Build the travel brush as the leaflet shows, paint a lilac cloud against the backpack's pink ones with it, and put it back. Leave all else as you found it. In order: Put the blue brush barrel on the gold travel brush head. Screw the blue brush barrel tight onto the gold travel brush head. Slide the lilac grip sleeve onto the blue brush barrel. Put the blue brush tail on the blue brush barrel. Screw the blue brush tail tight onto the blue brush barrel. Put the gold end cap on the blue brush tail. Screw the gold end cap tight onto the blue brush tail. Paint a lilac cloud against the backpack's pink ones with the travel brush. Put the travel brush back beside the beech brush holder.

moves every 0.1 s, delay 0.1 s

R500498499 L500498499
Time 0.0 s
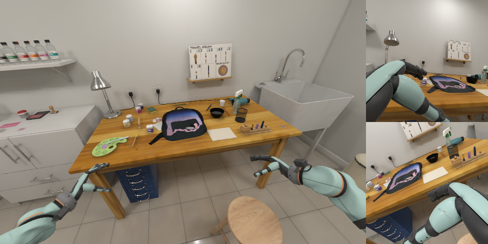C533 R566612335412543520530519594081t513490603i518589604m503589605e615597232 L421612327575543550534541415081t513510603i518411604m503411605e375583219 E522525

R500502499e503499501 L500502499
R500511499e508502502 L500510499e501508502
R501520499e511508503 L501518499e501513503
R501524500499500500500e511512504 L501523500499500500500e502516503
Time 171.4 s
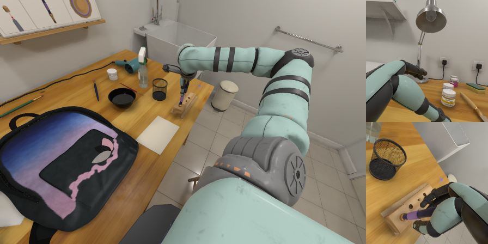C550 R518596373500599485525515596026t512519604i520556605m503558605e581531332 L388602168470543585591541511081t513510603i518411604m503411605e480568098 E445543

hold
hold
R501500499
hold
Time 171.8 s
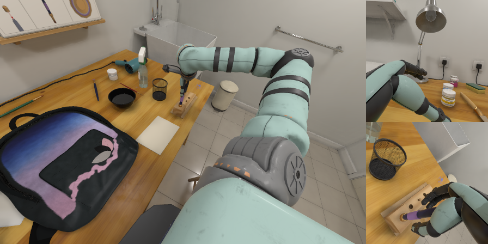C550 R518596373500599485525515596037t512514605i520563605m506564605e581531332 L388602168470543585591541511081t513510603i518411604m503411605e480568098 E445543

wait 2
Rt504502500i500504501
Rt525514498i501518499m500511502
Rt542532488i502536493m500533501
Rt541549473i502549479m499550491
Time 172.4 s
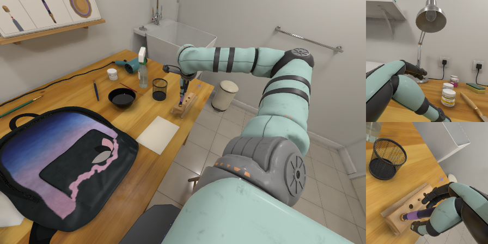C550 R519596373500599485525515596038t519517605i521568606m506566606e581531332 L388602168470543585591541511081t513510603i518411604m503411605e480569098 E445543

Rt519556463i501539478m498551480
Rt493548465i500520485m498534481
Rt486529479i500507493m499516487
Rt494511491i500499501m499504496
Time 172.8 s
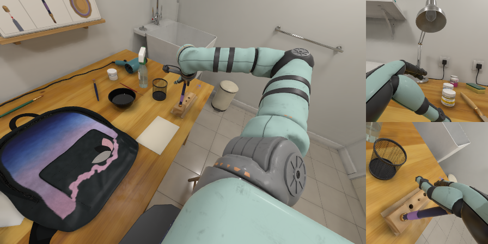C550 R519596373500599485525515596033t559575571i522617585m504623592e581531332 L388603168470543585591541511081t513510603i518411604m503411605e480569098 E445543

Rt497502499i499486509m500492506
Rt502497502i498466511m500473512
Rt502496503i497458504m500455506
Rt505496503i498465495m500455498
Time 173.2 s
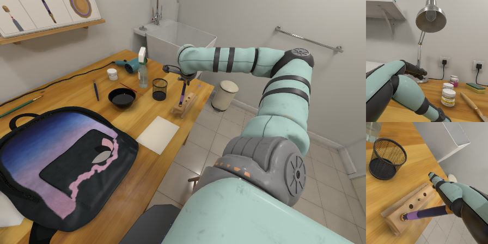C550 R519596373500599485525515596017t550586563i522610590m504621594e581531332 L388603168470543585591541511081t513510603i518411604m503411605e479569098 E445543

Ri499482494
Ri500493496
Rt500499501m500495497
Rt500499501
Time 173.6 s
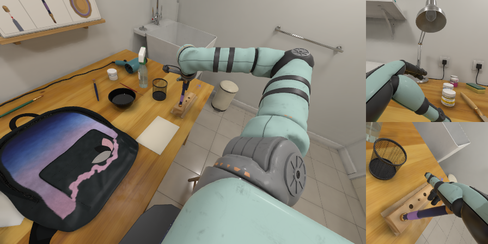C550 R519596373500599485525515596000t554582566i519569589m504574596e581531332 L388603168470543585591541511081t513510603i518411604m503411605e480569098 E445543

Rt501495503
Rt501495503
Rt504493504
Rt503493503
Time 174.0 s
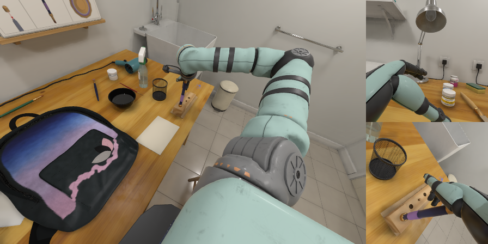C550 R518596373500599485525515596000t554578568i519568588m504570594e581531332 L388603168470543585591541511081t513510603i518411604m503411605e480569098 E445543

Rt503493502
Rt504494502
Rt505493501
Rt505493501
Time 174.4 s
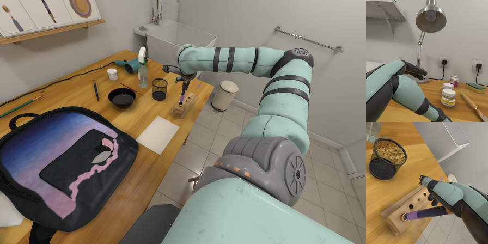C550 R518596373500599485525515596000t558571572i519568588m504570594e581531332 L388603168470543585591541511081t513510603i518411604m503411605e480569098 E445543

Rt505493501
Rt506492501
Rt506491502
Rt504492502
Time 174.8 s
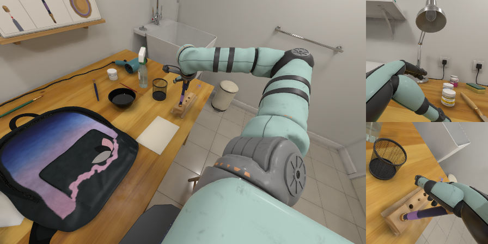C550 R518596373500599485525515596000t564563573i519568588m504570594e581531332 L388603168470543585591541511081t513510603i518411604m503411605e479569098 E445543

hold
R501498499500497500500t500497501
R501498499499490499500t499499501
R503498499498484496500
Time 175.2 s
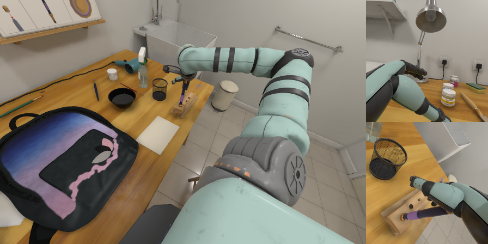C550 R519596373501599485523515596001t568555575i519568588m504570594e582532332 L388603168470543585591541511081t513510603i518411604m503411605e480569098 E445543

R505497498497481494500
R506496497496479491500
R507496498495478488500t501499500
R508495499495476486500
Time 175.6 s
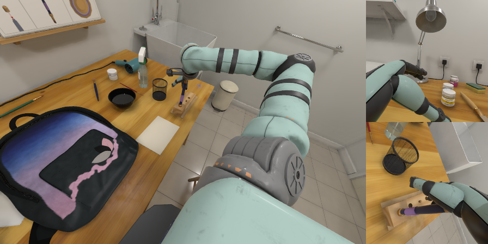C550 R521595373515597482497519598002t567555576i519568588m504570594e584534331 L388603168470543585591541511081t513510603i518411604m503411605e479569098 E445543

R508494500495474484500
R509492501495473483500t501499500
R509491502496472481500
R508491505497471480500
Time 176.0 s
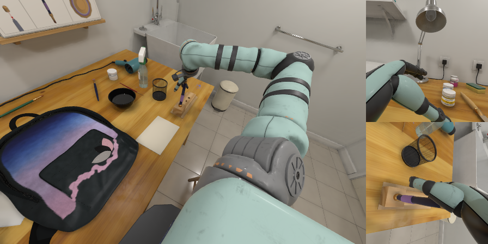C550 R524594373540590485469529591003t568554575i519568588m504570594e582533331 L388603168470543585591541511081t513510603i518411604m503411605e479569098 E445543

R506491506497470479500t501500500
R504490506498470479500
R503489507500470480500t501500500
R501490507500470481500t501499500
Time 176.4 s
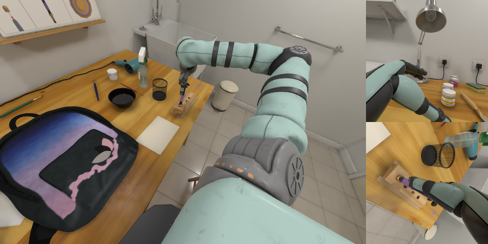C550 R528590376568573506444547568003t568553576i519568588m504570594e579530333 L388603168470543585591541511081t513510603i518411604m503411605e479569098 E445543

R499492507501471482500
R497494507502471484500
R496497507502471485500
R495502506502471487500
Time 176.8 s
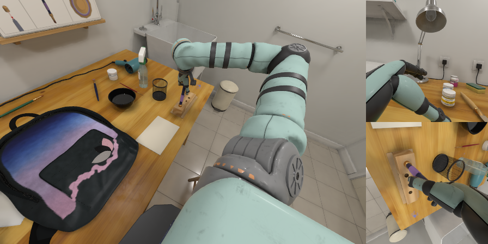C550 R528585381574549545434565537004t570553576i519568588m504570594e578530333 L388603168470543585591541511081t513510603i518411604m503411605e480569098 E445543

R494505505503471490500e509505496
R493508503503471492500
R493511502503471494500
R492513502502472497500
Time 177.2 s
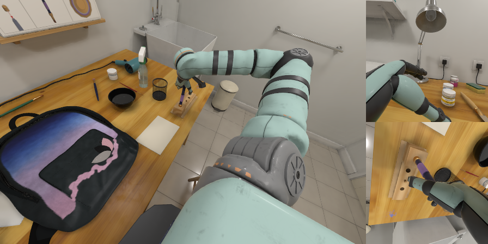C550 R524587385554535577436576510004t570553576i519568588m504570594e582532332 L388602168470543585591541511081t513510603i518411604m503411605e480568098 E445543

R492515502501472499500
R492515501500473500500
R493515499500474500500
R493513498500476500500
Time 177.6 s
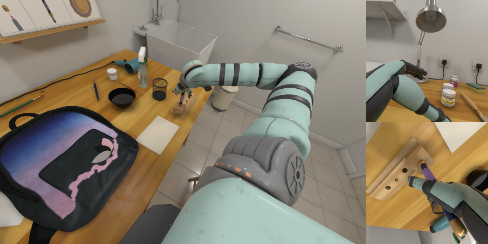C550 R519594386518532593439578485004t570553576i520568588m504570594e589538328 L388602168470543585591541511081t513510603i518411604m503411605e479568098 E445543

R494511498500478500500
R494508498499480501500
R495505497499482500500
R497502499500487500500
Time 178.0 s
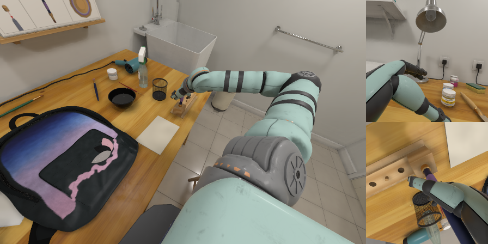C550 R515599386490532594447578467004t570552576i520568588m504570594e593541325 L388602168470543585591541511081t513510603i518411604m503411605e479568098 E445543

R499500502
R500499502
R501498501
hold
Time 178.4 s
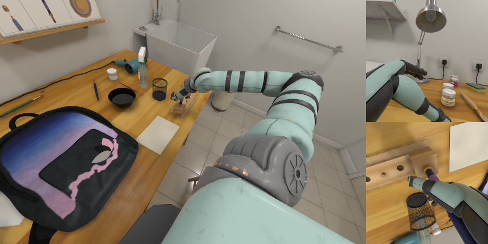C550 R513601386475533591452578459004t570552576i519568588m504570594e593541325 L388602168470543585591541511081t513510603i518411604m503411605e479568098 E445543

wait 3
R500498499
hold
hold
Rt497510497i500493497m500493497
Rt486526492i499489494m500488493
Rt485526492i499489494m500489493
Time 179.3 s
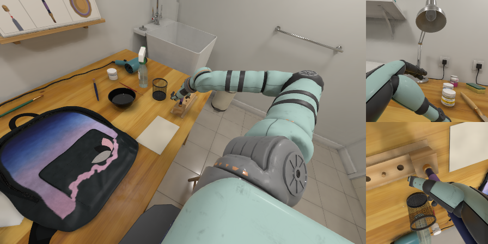C550 R513601386476533591452578459002t570554575i520567588m504569593e593541325 L388602168470543585591541511081t513510603i518411604m503411605e479568098 E445543

Rt487519494i500490493m500490492
Ri500492492m500491492
Ri500493492m500492491
Ri500494492m500493491
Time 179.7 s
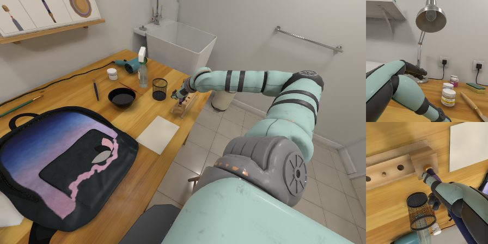C550 R513601386476533591452578459000t557578568i519553579m504555583e593541325 L388602168470543585591541511081t513510603i518411604m503411605e479568098 E445543

R500498499i500496494m500494491
Ri500501502m501494490
Rm500494490
Rm500495490
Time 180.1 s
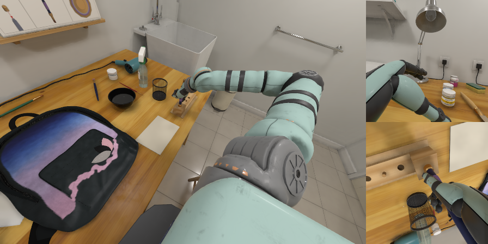C550 R513600386475533591452578459000t557578568i519548571m504548573e593540325 L388602168470543585591541511081t513510603i518411604m503411605e479568098 E445543

Ri500500499
Ri500499498m500500499
Ri500498497m500500499
Ri500498497m500500498
